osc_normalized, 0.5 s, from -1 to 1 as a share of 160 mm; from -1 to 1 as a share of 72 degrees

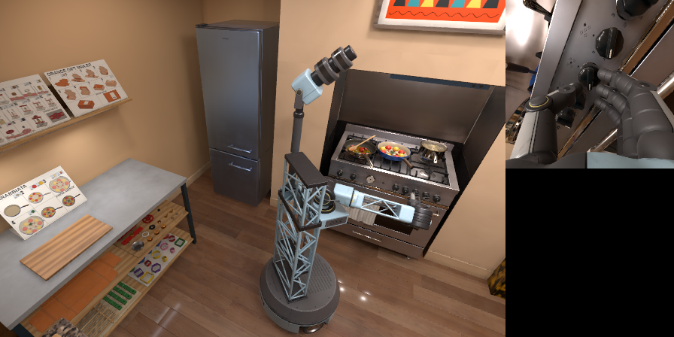R 934 94 -25, 68 73 0, 32 -30 -90, 23, tips 0 -24 175, 30 22 178, 0 22 178, -30 21 178. Base. Camera -670 -1003 1288, 23 79 -57, 96 -28 0

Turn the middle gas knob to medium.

[-0.278, -0.290, 0.003, -0.002, 0.001, -0.002, 0.43, 0.000, -0.069, 0.001, 0.000, 0.070, 0.002, 0.000, 0.070, 0.000, 0.000, 0.074, 0.004, 0.000, 0.000, 0.000]
